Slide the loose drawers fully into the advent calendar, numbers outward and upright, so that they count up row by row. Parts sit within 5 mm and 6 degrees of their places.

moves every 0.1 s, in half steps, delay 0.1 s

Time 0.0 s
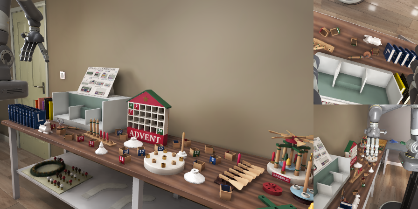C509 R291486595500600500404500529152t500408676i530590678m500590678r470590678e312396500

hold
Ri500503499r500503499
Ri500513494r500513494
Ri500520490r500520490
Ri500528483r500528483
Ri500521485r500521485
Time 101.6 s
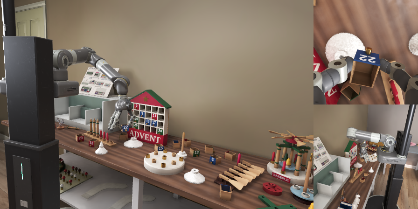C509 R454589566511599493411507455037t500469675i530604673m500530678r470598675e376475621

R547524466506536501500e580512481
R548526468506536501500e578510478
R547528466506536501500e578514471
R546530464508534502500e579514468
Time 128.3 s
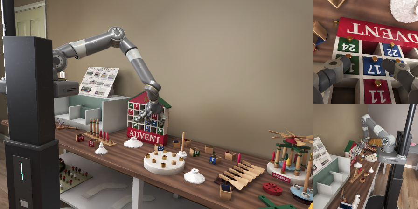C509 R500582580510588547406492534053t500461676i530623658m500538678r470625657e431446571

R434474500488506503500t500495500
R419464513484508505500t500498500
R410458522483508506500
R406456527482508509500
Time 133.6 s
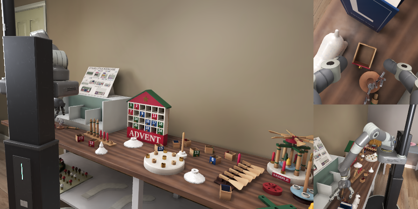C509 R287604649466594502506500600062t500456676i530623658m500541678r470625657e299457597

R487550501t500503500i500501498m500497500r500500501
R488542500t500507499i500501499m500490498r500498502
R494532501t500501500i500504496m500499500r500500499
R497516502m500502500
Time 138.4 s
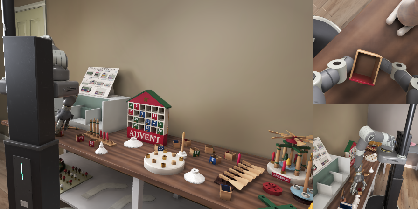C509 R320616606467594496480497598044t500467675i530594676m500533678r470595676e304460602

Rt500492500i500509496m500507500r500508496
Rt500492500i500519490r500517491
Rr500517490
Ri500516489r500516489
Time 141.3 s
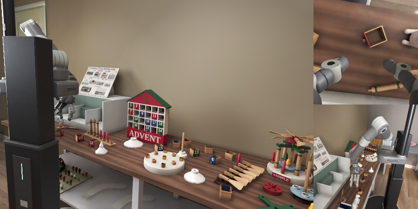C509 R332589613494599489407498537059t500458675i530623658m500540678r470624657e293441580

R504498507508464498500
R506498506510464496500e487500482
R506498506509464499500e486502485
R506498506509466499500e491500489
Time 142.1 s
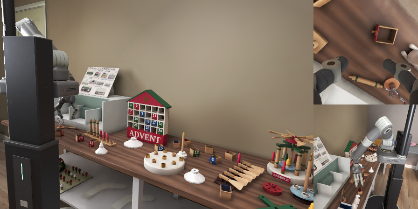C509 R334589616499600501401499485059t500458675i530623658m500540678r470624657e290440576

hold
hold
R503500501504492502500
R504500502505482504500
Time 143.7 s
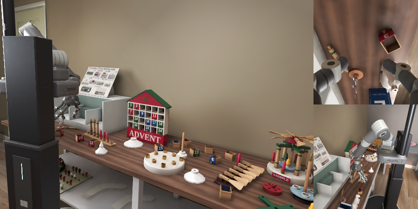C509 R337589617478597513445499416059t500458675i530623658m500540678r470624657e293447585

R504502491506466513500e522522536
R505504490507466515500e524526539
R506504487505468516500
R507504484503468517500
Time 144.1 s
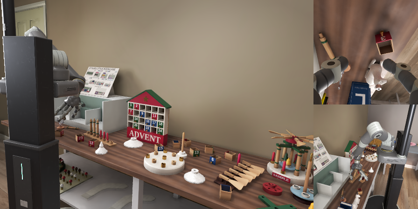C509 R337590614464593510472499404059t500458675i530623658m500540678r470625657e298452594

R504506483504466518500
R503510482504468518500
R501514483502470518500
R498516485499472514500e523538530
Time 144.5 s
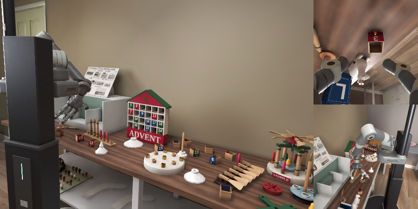C509 R338591611452587503493500400059t500458675i530623658m500540678r470625657e306458603

R493522485498474513500e515542524
R487532487500478512500
R482542490501486509500
R481544493499492506500
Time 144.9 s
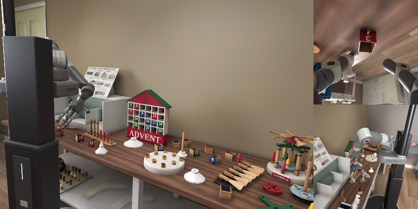C509 R335598608443582493513500401059t500458675i530623658m500540678r470624657e309467608

R488528496
hold
hold
hold
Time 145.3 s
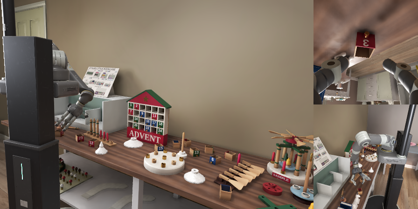C509 R333602607443582491514499401059t500458675i530623658m500540678r470625657e309470609

R490520499502498499500
R480540498m500499500
R475548497500498500500t500503500i500500499m500494499r500498502e486540499
R477548498t500502501i500501499m500498500r500501500
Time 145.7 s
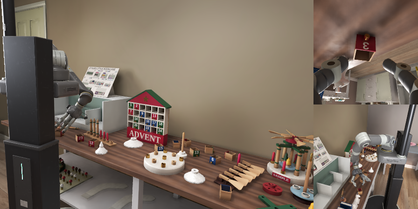C509 R330609607443582491516500401057t500458675i530623659m500539678r470624657e307476609

R480540498t500505500i500501499m500492499r500499501
R486528497502500499500t500501500i500503497m500501500r500501500
R492514498i500505496
R498504501
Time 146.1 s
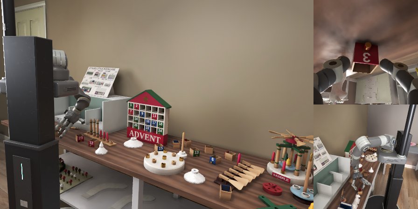C509 R326615606443582491516500401051t500461676i530621660m500535678r470625657e305481608

Ri500504497
R502500499t500504500i500501499m500496500
Rt500511500m500488500
Rt500511500
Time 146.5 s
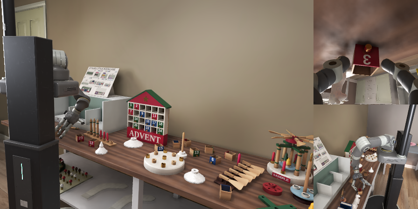C509 R326616606443582491516500401050t500462676i530624657m500535678r470624658e305481608

Rt500511500m500488500
Rt500504499i500501499m500492498r500500499
Rt500515495i500498501m500474490r500497502
Rt500526489i500495504m500459480r500494505
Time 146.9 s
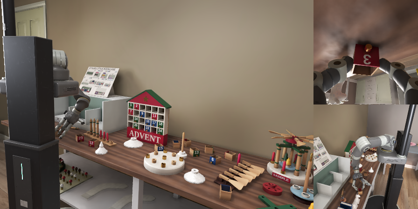C509 R326616606443582491516500401040t500467676i530622659m500530679r470622660e305481608

Rt500530488i500493506m500456478r500494505
Rt500531487i500494504m500455478r500495504
Rt500531488i500495503r500495503
Ri500496503r500495503
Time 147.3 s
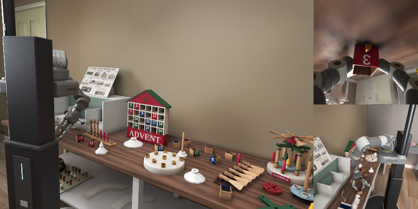C509 R326616606443582491516500401037t500468675i530612667m500529678r470613667e305481608

Ri500492505r500497502
Ri500493504r500494504
R500496500i500497502r500494504
R500478500i500497502r500496502
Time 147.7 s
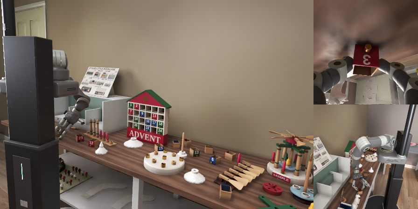C509 R326616606443582491516500401037t500469676i530604672m500529678r470607671e305480608

R504456500
R518434498500506500500i500499500r500499500e505448492
R534420498499510503500r500497502e521440499
R552416496499516506500i500499500r500495502e541440510
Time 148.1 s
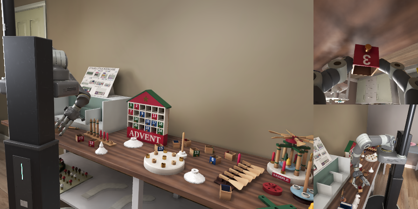C509 R330602606443582493512500401037t500469676i530603673m500529678r470603673e307469607

R570422495499522506500i500496502r500496502
R580430493500526504500
R589438492500530504500i500496502r500497501
R593444490499532506500e586472525
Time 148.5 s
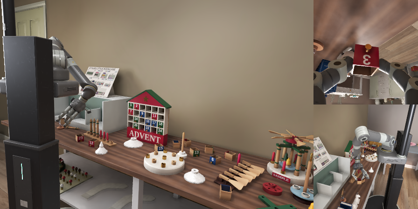C509 R344588605440580503495501400037t500469676i530600675m500529678r470599675e322458611

R595450491499532503500
R596454488499534503500i500498501r500498501
R597458485500536500500
R597462485500536500500e584480507
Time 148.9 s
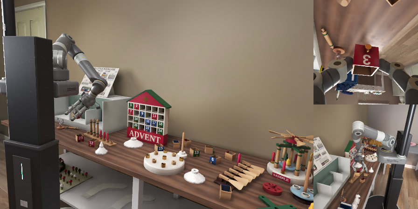C509 R368576603443579521466500406037t500469676i530597676m500529678r470595676e342453615

R592466486499536498500e578484501
R592470486499536498500e576480498
R591470484498536497500e570482492
R588472483496538498500e564482489
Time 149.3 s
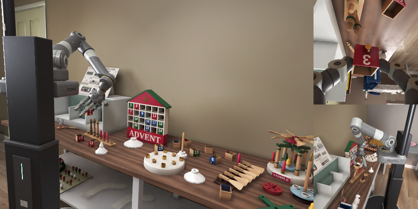C509 R389569600452580535442500419037t500469676i530597676m500529678r470594677e359449614

R584476484496538498500e560482487
R582478485498536497500e556484484
R581480483498536497500e553486484
R577482481499536498500e551486483
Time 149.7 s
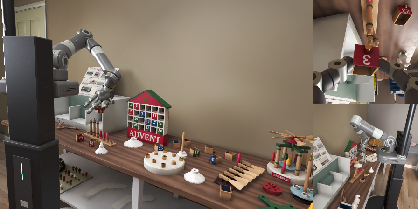C509 R408564596464582545421500439037t500469676i530597676m500529678r470594677e371445611

R574484478499536498500e548486482
R571486478499538498500e543488483
R569486479499538498500e539488483
R566488478499536498500e536490482
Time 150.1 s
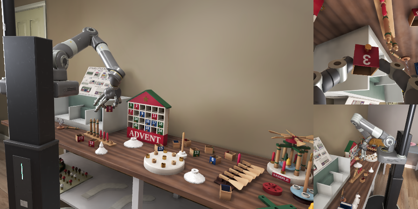C509 R422561592477582552408500460037t500469676i530597676m500529678r470594677e382442607

R563492476500536500500e533490485
R560494475500538500500
R558494476500538500500
R555494475500536500500
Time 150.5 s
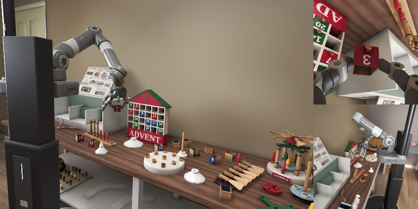C509 R436559587493582557401500488037t500469676i530597676m500529678r470594677e389440603

R555496475501536497500
R558496480501538497500e515498491
R562496486500538500500e511500495
R565498495500536500500e507500496
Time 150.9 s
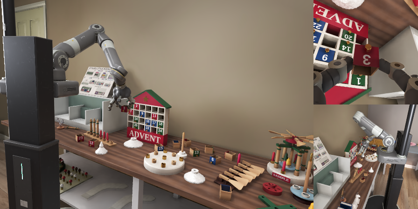C509 R451558582511582557402500519037t500469676i530597676m500529678r470594677e394439601

R568498507502534499500e500502500
R562498525499526498500
R555498539499516498500
R537498541
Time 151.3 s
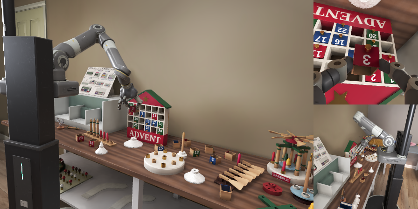C509 R466558587522582554408500538037t500469676i530597676m500529678r470594677e393440601

R523498530500502500500
R510500517
hold
hold
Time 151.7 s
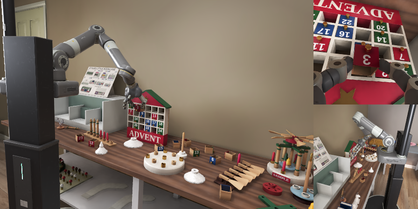C509 R469558591522582553408499539037t500469676i530597676m500529678r470594677e392440602

hold
hold
R499498503501500497500
R500498504498500497500
R501498506
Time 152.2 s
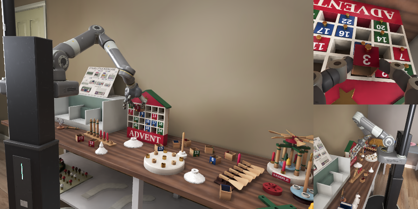C509 R469557591523581553408501539037t500469676i530597676m500529678r470594677e391440603

R505500509
R508500509
R506500510
R504500510
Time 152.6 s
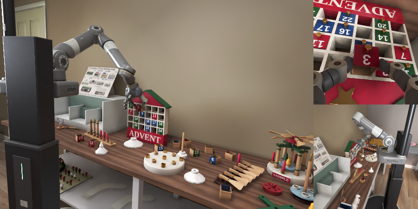C509 R470557593523582553408501539037t500469676i530597676m500529678r470594677e390440603

R505500509
R506500510
R506500510
R505500509
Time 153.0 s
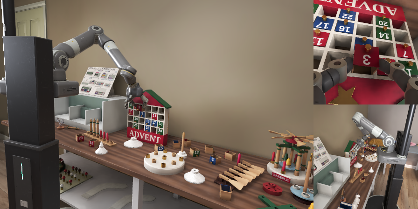C509 R471557596523582553408501539037t500469676i530597676m500529678r470594677e390441603

R505500509
R504500507
hold
hold
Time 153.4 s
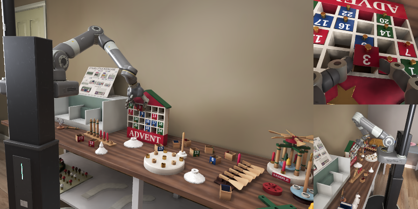C509 R472557597523582553408501539037t500469676i530597676m500529678r470594677e390441604

Rt500526490i500499500m500461483
Rt500511497m500483495
Rt500499500i500501500m500500501
Rt500498500i500501500m500501500
Rt500497500m500502500
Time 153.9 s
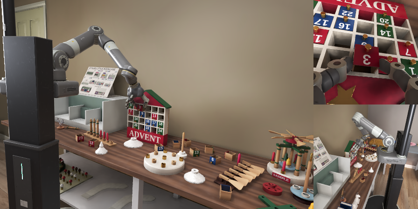C509 R472557597523582553408501539041t500466676i530597676m500531679r470594677e390441604

Rt500497500m500503499
Rt500494500i500511494m500506499r500513493
Ri500519488r500517491
Rt500497500i500520487m500504500r500517490
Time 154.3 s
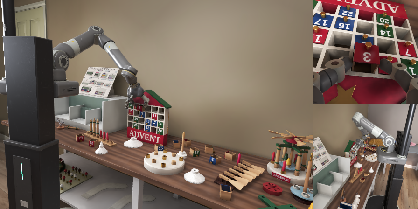C509 R472557597523582553408501539051t500462676i530606671m500536678r470605672e390441604

Ri500514490r500516489
Ri500510492r500514490
R492500486i500507494r500510492e499502503
R481500469r500505495e502498499
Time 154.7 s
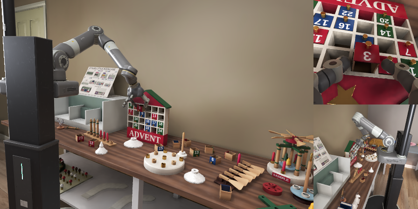C509 R471557596523582553408501539053t500461676i530622659m500537678r470623659e390441604

R475500464r500502498e504494495
R470502467r500505496e504494495
R468504482500496500500i500501499r500503497e499496498
R469508500500492500500r500503497e494498501
